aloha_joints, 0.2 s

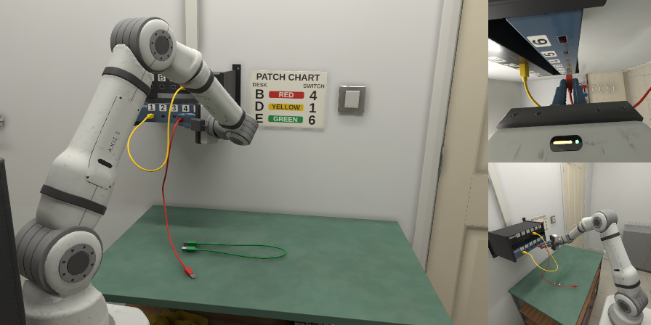R joints 25 26 103 92 88 -38, 637 -25 1194, 48 88 0, 0 0 -100, 12. Torso joints 481. Base. Camera -507 -427 1380, 95 18 -25, 19 -98 1
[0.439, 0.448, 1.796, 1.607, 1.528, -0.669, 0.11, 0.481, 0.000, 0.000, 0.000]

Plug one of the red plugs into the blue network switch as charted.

[0.439, 0.448, 1.796, 1.607, 1.528, -0.669, 0.00, 0.481, 0.000, 0.000, 0.000]
